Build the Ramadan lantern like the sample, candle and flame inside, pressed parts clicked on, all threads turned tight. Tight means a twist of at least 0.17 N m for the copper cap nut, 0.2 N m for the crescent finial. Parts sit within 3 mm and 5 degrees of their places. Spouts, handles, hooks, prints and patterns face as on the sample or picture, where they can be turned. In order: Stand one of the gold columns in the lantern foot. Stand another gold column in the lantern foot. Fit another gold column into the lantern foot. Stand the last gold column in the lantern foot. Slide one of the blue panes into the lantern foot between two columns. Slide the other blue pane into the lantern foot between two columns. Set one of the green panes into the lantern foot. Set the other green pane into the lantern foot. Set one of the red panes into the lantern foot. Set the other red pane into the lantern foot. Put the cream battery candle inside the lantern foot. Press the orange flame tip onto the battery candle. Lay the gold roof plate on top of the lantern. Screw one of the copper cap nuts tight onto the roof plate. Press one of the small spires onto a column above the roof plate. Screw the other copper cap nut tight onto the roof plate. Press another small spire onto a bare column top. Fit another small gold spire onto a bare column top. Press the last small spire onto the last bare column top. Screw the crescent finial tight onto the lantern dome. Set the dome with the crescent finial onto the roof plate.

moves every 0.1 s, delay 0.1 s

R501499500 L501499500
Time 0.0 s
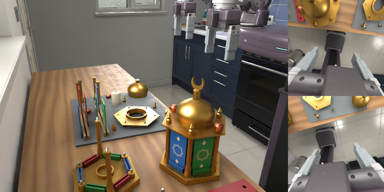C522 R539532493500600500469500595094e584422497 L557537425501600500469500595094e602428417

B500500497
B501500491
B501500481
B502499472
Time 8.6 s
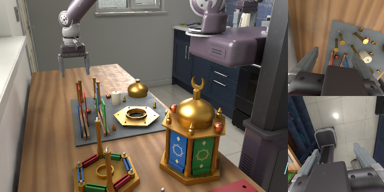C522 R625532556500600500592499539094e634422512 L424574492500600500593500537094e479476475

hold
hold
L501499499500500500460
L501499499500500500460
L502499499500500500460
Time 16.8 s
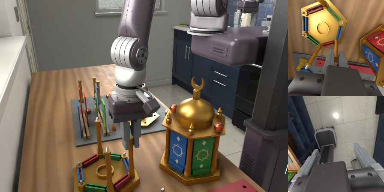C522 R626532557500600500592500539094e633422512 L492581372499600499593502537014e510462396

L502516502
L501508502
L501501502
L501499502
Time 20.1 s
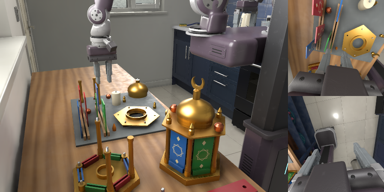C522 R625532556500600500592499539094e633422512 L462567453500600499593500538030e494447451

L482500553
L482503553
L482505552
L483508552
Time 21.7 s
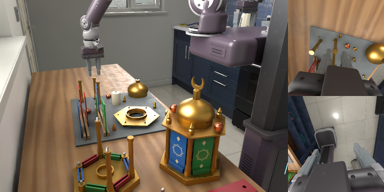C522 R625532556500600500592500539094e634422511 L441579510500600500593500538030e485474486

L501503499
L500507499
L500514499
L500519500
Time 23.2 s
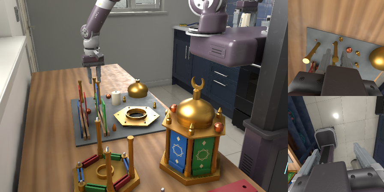C522 R625532556500600500592500539094e634422511 L440588510500600500593500538030e483481487

hold
hold
L501499499500501500470
hold
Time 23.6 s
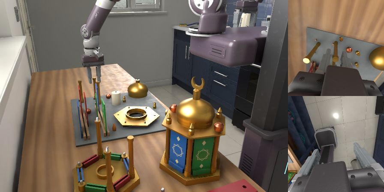C522 R625532556500600500592500539094e634422511 L440588510500600500593500537030e483481487

hold
hold
L501496499
L501491499
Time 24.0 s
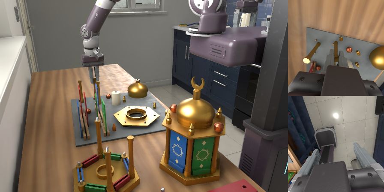C522 R625532556500600500592500539094e634422511 L440588510500600500593500537014e483481487

L501482500
L501470500
L502459499
L501449499
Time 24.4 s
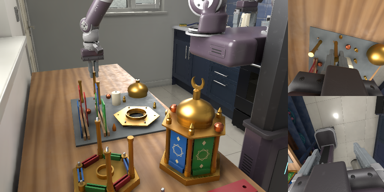C522 R625532556500600500592499539094e634422511 L440579510500600500593500537014e485476486

L503446495500499500500
L506447488
L510455475
L514469461
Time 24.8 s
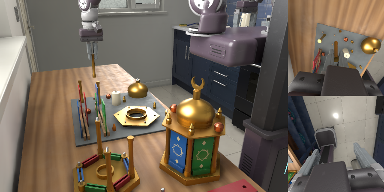C522 R625532556500600500592499539094e634422511 L442557506499600501593500538014e490459482

L518483451
L520493447499500499500
L521497446
L520499446
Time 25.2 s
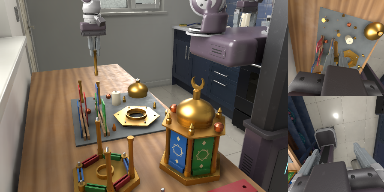C522 R625532556500600500592500539094e634422512 L448551489500600501593500538014e496446471

L521499445
L521499445
L521499445
L521499445
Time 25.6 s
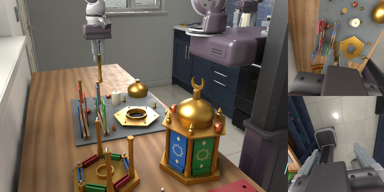C522 R625532556500600500592500539094e633422512 L458551463500600501593500538014e500440459

L521500445
L521500445
L521499446
L521500445
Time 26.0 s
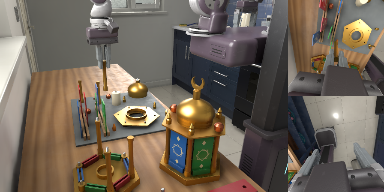C522 R625532556500600500592500539094e633422512 L467551441500600501593500538014e505436447

L521503446
L520507447
L519514448
Re500501500 L519521450e494513465
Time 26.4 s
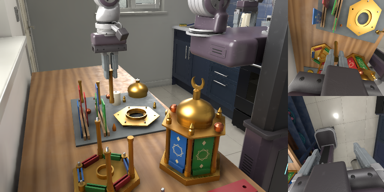C522 R625532556500600500592500539094e633422512 L475553418500600501593500538014e508436434

L518528454
L517534457499499500500
L515533463
L513529469
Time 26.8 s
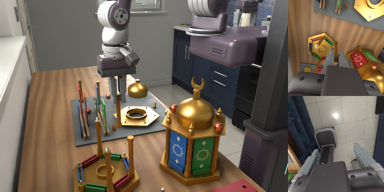C522 R625532556500600500592500539094e634423512 L483566400500600502592499538014e506444419

L510522477
L507514485
L504507492
L502502498500500499500
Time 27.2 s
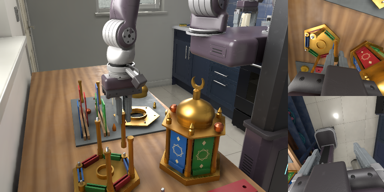C522 R625532556500600500592500539094e634423511 L486574391500600501592500539014e506453409

hold
L501499501500500500500
hold
hold
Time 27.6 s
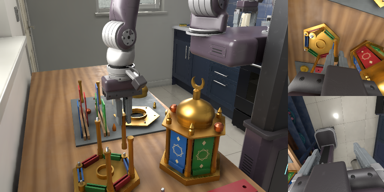C522 R625532556500600500592499539094e634423511 L486575391501600501592499538014e505453409

L501504498
L501509497
L500509498
L500506500
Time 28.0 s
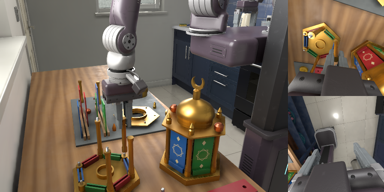C522 R625532556500600500592500539094e634423511 L486578390501600501592499539014e505455407

L500506500
L501508500
L501509501
L501509501
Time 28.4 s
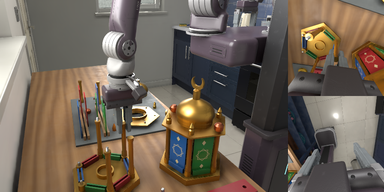C522 R625532556500600500592500539094e634423511 L486581389500600501592499539014e504458406

L501512500
L501516499
hold
L501516500
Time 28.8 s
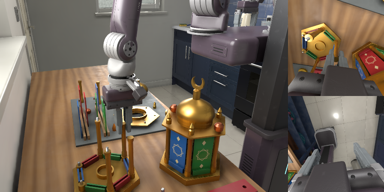C522 R626532557500600500592500539094e633422512 L486581390499600500592500539015e503460406

L501516500
L501515500
L501508500
L501501500
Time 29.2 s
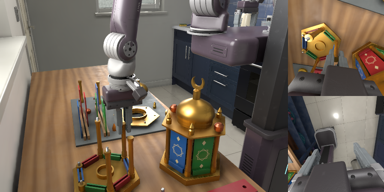C522 R626532557500600500592500539094e633423512 L486581390500600500592500539014e503460406

L501499499
hold
hold
L501499500500500500500
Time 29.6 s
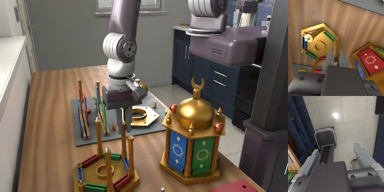C522 R625532556500600500592499539094e634423511 L486581390500600501592500539014e504459406

hold
hold
hold
hold
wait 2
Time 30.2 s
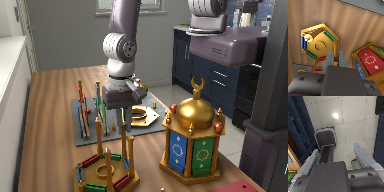C522 R625532556500600500592499539094e634423511 L486581390500600501592500539014e503459406

hold
L501499501500500500516
hold
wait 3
L501496500
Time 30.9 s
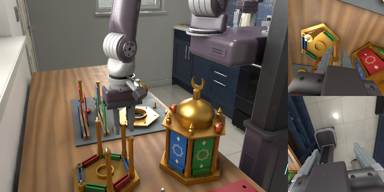C522 R625532556500600501592499539094e634423511 L486581390500600501592500539030e503459406

L501491499
L501482499
L501472500
L497469511
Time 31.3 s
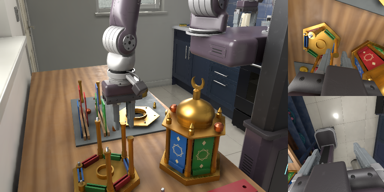C522 R625532556500600501592499539094e634423511 L486576389500600501592500539030e505456407

L492475527499499500500
L487484541
L484493550
L482499553501499500500
